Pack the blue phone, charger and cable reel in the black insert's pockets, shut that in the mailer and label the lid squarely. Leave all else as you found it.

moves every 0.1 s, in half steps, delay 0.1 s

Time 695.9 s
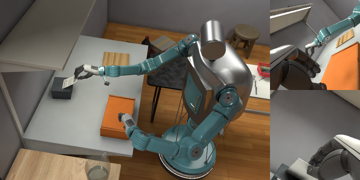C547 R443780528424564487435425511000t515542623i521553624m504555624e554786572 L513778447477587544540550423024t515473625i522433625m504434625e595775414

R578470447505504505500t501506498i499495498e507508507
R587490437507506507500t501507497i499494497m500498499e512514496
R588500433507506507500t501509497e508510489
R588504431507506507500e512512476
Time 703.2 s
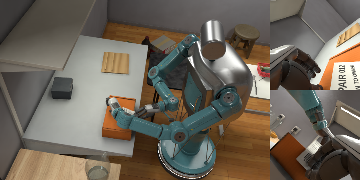C547 R534803476429567478436426479007t515535624i521556625m505558624e566797563 L495792484476586544541550424023t507472624i522433625m504434625e582777437

L549512492t506511502
Rm500500501 L555512491t507510501
Ri500502501 L558512493t508510501
Ri500503501 L558512493t508509501
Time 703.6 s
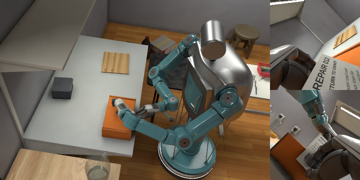C547 R534803476430568478436426480006t515536624i522556624m505558624e566797563 L504792483475586544541550424025t510474624i522433625m504434625e589784432

L556512493
L547510492t505508502
Rm500501501 L538508494
Ri500503501 L517496495t503507502
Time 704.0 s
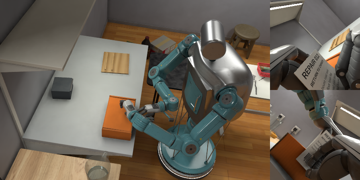C547 R534803476430568478436426480006t515536624i522557624m505558624e566797563 L515792482476586544541550424026t516474624i522433625m504434625e598790427

L499484494
Rm500502500 L491482495t501504500
Ri500499500 Lt498496499
Rt500499500i500500499 Lt497493498
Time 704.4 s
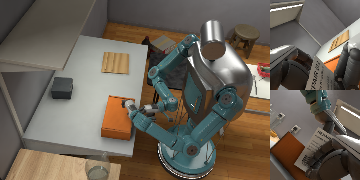C547 R533804476430568479435427480008t515536624i522559625m505558625e566797563 L517790481477587544541550424032t519481626i522433625m504434625e598789426

hold
Lt498496499
L481498497t499498500
Rm499501500 L442492491
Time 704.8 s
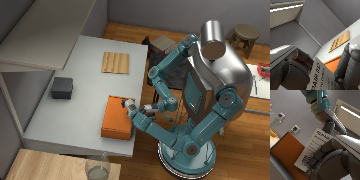C547 R533803476430568479435427480009t515535624i522559624m505559624e566797563 L517789481477587544541550424025t516474624i522433625m504434625e598789426

L409492486
L395498487
Rm500500501 L407506487
L434510491
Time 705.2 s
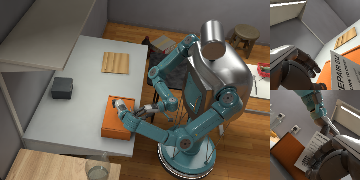C547 R533803476430568479435427480009t515535624i522559624m504559624e566797563 L501788479477586545541550424024t515473624i522433625m504434625e586779431

L463516494
Rm501500500 L485522496
L504522497
L518514499
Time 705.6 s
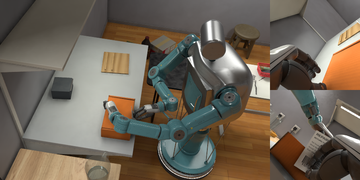C547 R533803476430568479435427480009t515535624i522559624m504559625e566797563 L492791477477587545541550424024t515473624i522433625m504434625e579772437

Rm500501500 L532510497
Rt500499500i500500501 L545508493t501504501
Rm499502500 L555506491
L562506492t502506501
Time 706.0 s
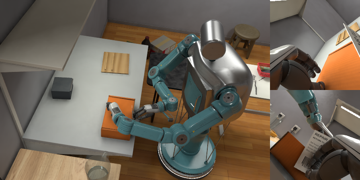C547 R533803476430568479435427480009t515535624i522559625m505559624e566797563 L497792476476586544541550424020t514469624i522433625m504434625e584778433

Rm499502501 L563506492t502506501e551536463
L563506492t502507501
L558506493
L550506496t501507501
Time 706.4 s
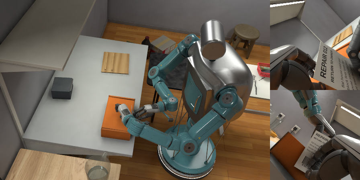C547 R533803476430568479435427480010t515534624i522559625m504560625e566797563 L510792475476586544541550424022t515471624i522433625m504434625e595786426

L534498498
L511484506t501506502
L480476524
L443476546t500498500
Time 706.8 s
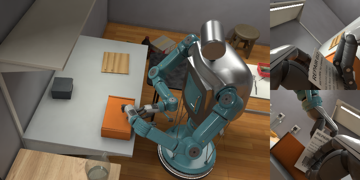C547 R533803476430568479435427480010t515534624i522559625m504560625e566797563 L516791474476587544541550424028t516476625i522433625m504434625e600788423

L417486560t499496499
Rm501501501 L408496568t499496499
L417506560
L440510544
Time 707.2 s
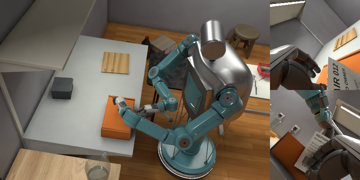C547 R533803476430568479435427480010t515534624i522559625m504560625e566797563 L502788486477587545541550424026t515474625i522433625m504434625e586781434

L466516526
L487522510t500499500
L504522501
Rm499501500 L520514497
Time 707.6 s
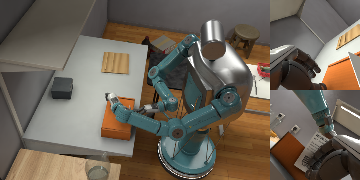C547 R533803476430568479435427480010t515534624i522559625m505560625e566797563 L493791492477587544541550424025t515473625i522433625m504434625e580776441

L534510495
L545508493t501504500
L555506491t501505501e540536461
L562506492t501506501e544532456
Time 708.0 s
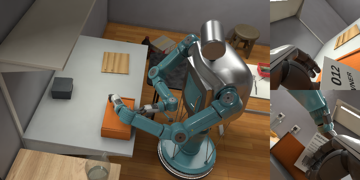C547 R533803476430568479435427480010t515534624i522559625m504560625e566797563 L499792491476587544541550424020t514469624i522433625m504434625e585782438

Rm500501500 L564506494t501506501
L564506494t501507501
L558506493
L549506492t502507502
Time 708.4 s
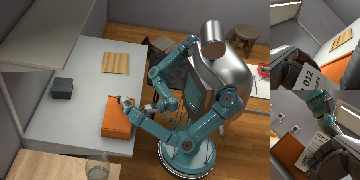C547 R533803476430568479435427480010t515534624i522559625m504560625e566797563 L512793490476586544541550424022t514471624i522433625m504434625e594788430

L536500494
L519486495t502507502
R502500500 L507470491
R510500500m500502500 L499454484t500501500
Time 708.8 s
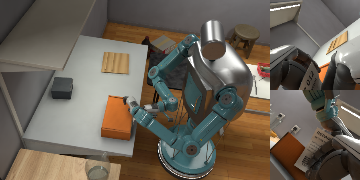C547 R533803476430568479435427480010t515534624i522559625m504560625e566797563 L519792489476587544541550424027t516475625i522433625m504434625e599790426

R514500500m500501500 L497458482t499497499
Rt500499500i499501500 L498476490t499496499
hold
Lt500498500
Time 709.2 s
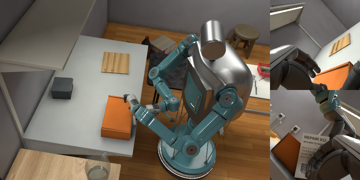C547 R535803476430568479435427480011t515534624i522559625m504561625e566797562 L519784486477587544541550424026t516475625i522433625m504434625e597787424

hold
hold
Rt500499500
Rm500500501
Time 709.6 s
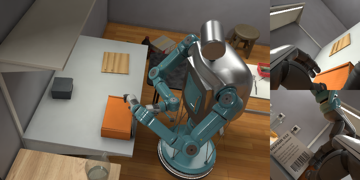C547 R535803476430568479435427480012t515534624i521560625m504561625e566797562 L519784486477587544541550424024t516473625i522433625m504434625e597787424

hold
Lt499499500
L502496488505496493500i500501500m500501500
L503492469512492484500
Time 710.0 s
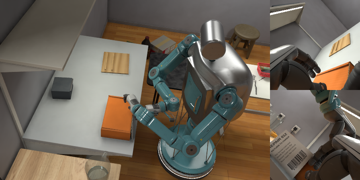C547 R535803476430568479435427480013t515533624i521560625m504561626e566797562 L519784486477587544541550424024t515473625i522433625m504434625e597787424

L505490455517486477500
L504490451518484473500
L504488451520484472500
L504488449520486472500
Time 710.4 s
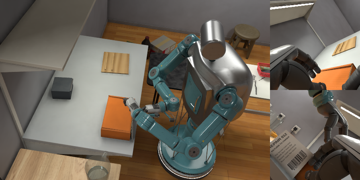C547 R535803476430568479435427480013t515533624i521560625m504561626e566797562 L520782478485584551554550433022t515472625i522434625m504435625e599787421

L506490448520486472500
L506490450520484472500
L506492452520484472500
L506494450520484472500
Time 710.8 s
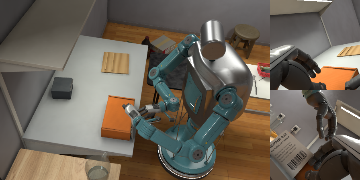C547 R535803476430568479435427480013t515533624i521560625m504561626e566797562 L521779468495578562571547447022t515472625i522434625m504435625e602786417

L506498450520486472500
L506502452518486473500
L504506453518484473500
L505512455520484472500
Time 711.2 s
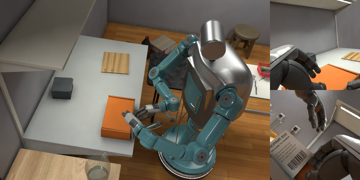C547 R535803476430568479435427480013t515533624i521560625m504561626e566797562 L523778458502569573584538461022t515472625i522434625m504435625e606785413

L505516455520484472500
L505520457520486472500
L505524457518486473500
L505526457518484473500
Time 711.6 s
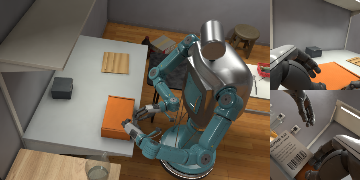C547 R535803476430568479435427480013t515533624i521560625m504561626e566797562 L524781449506557582594524476022t515472625i522434625m504435625e610786411

L505528457520484472500
L505530459520484472500
L505532459518484473500
L505532459518484473500
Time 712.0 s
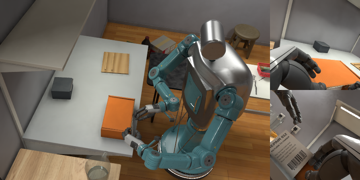C547 R535803476430568479435427480013t515533624i521560625m504561626e566797562 L525786441507543590599508489022t515472625i522434625m504435625e613787409

L506538463520486472500
L507548470520486472500
L504558489515488479500
L502562510508492489500
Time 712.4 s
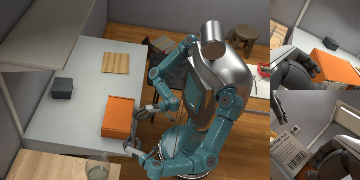C547 R535803476430568479435427480013t515533624i521560625m504561626e566797562 L526794433504529596599488500022t515472625i522434625m504435625e616788409

L500556522
L500542522
L500526514
hold
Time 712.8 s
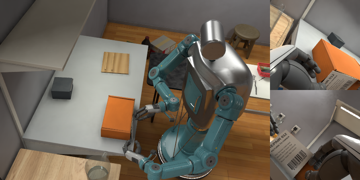C547 R535803476430568479435427480013t515533624i521560625m504561626e566797562 L527805436502525597599483502022t515472625i522434625m504435625e618792412

hold
L500500500
hold
L500500502
L500500512
L500500522
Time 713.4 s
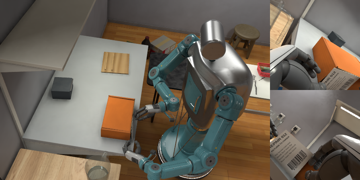C547 R535803476430568479435427480013t515533624i521560625m504561626e566797562 L527806437502525597599483502022t515472625i522434625m504435625e618792413

L500500526
L500498524
L501500518
L500500514
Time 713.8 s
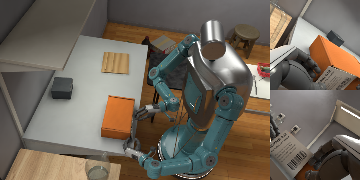C547 R535803476430568479435427480013t515533624i521560625m504561626e566797562 L527806442502525597599483502022t515472625i522434625m504435625e619794414

L500500512
L500500510
Li499500500
hold
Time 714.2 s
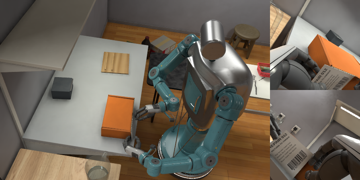C547 R535803476430568479435427480013t515533624i521560625m504561626e566797562 L527806444502525597599483503022t515472625i522435625m504435625e620795415

L500500502
hold
Lt500498500
L498502500t500494499i500504500m500505500
L496502501
L496500499t500495500i501504500m500505500
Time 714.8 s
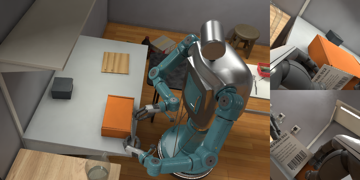C547 R535803476430568479435427480013t515533624i521560625m504561626e566797562 L526806444502525597599483503019t515470625i521436625m504436625e620795415

L498500500t500496500i501504500m500505500
Li500504500m500505500
Lt500496500i500504500m500505500
L500500500t500496500i500505500m500505500
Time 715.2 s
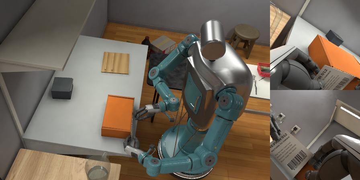C547 R535803476430568479435427480013t515533624i521560625m504561626e566797562 L526806444502525597599483502008t515465624i521440625m504443625e619795415

Lt500496500i500505500m500505500
Lt500496500i500505500m500504500
Lt500496500i500505500
Lt500497499i500502499m500501499
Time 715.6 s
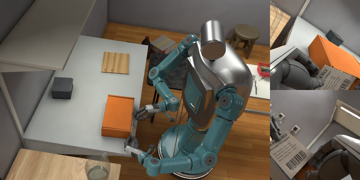C547 R535803476430568479435427480013t515533624i521560625m504561626e566797562 L526806444502525597599483502000t515461625i521445626m504448626e619795415

Lt501495498i499503498
Lt501493497i499504498m500504498
Lt501492498i500505499
Lt500494498m500504499
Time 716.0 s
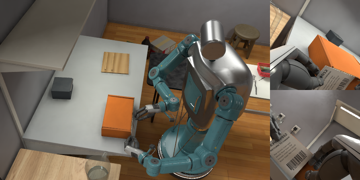C547 R535803476430568479435427480013t515533624i521560625m504561626e566797562 L526806444502525597599483502000t515460624i521447625m504448625e619795415

Lt500493498
hold
R503498504t500496501i500504500m500504500
R516490522t500493501i500508500m500507500
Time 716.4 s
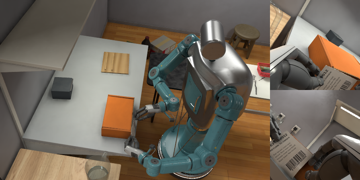C547 R535803476430568479435427480013t515533624i521560625m504561626e566797562 L526806444502525597599483502000t515460624i522448626m504449626e619795415

R529478544500498500500t500493500e491500534 L500496500
R532462562498490502500 L504482497e506492487
R526452571497480505500 L507464495
R513452565497472507500 L509444494
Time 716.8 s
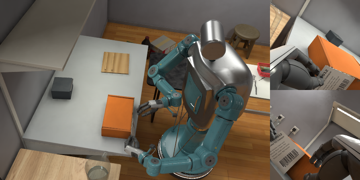C547 R540799484430567476436426478027t515526624i521568625m504568626e565797569 L526805444502525597599483502000t515460624i522448626m504449626e619794414

R499454555497466507500 L508430497500500498500
R492456548495464509500 L504422499501500496500
R491456546493464509500e474436612 L503422504504500489500t500492498
R489460542495464507500 L502436512507498479500t500491497i499505498
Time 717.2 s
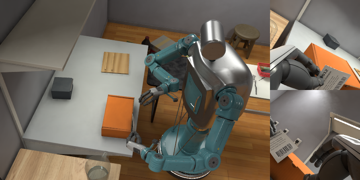C547 R541789495434563459446423467028t515525624i521568625m504568626e559790591 L528791443502526597598482503000t515460624i522448626m504449626e620790409

R486462537495464505500 L499454516509498470500t501490497
R483466533493464505500 L495470521511498466500
R480470528493464505500 L495480521513498466500t501491497m500504498
R476472524493462505500 L496488523510496464500
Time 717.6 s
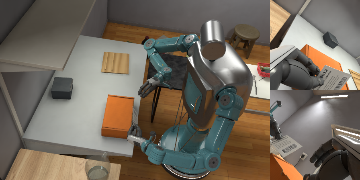C547 R539781502445558441459419458028t515525624i521568625m504568626e557775613 L528781447505519598593463502000t515459625i521448626m504449626e617785406

R475474518493462505500 L496490523510496464500
R472478517492462503500 L496490523510498464500
R474482512494464503500 L495490521511498466500
R479488507496470503500 L494492515508498474500
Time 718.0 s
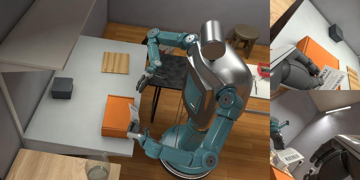C547 R534775506460553425474415454028t515525624i521568625m504568626e562766626 L527778451507509599580440500000t515459625i521447626m503449626e613782406

R484492503496478501500 L498494512507498481500
R492490491496480501500 L500496510505498483500
R489492496496482503500 L498496511504498485500
R475496506498482500500e552618447 L496494513505498481500
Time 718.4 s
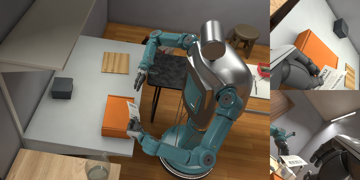C547 R531773506474550417484414452028t515525624i521568625m504568626e566772626 L526776454506503600569428498000t515459625i521447626m503449626e610781406

R464498516498476498500e539604431 L497492519510498472500
R461490512494468501500 L497490521511498466500
R465484508490464504500 L495490521510498464500
R470482505492466503500 L496490523510498464500
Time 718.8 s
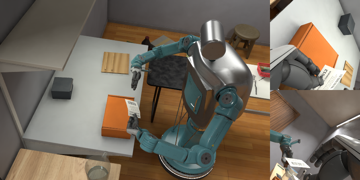C547 R525772508489548413492412452028t515525624i521568625m504568626e572791614 L525774458505496600555417494000t515459625i521447626m503449626e607779407

R476486504494472503500 L496490523510496464500
R486490502496482503500 L498490523510496464500
R494496501 L498490523510498464500
L496490523511498466500
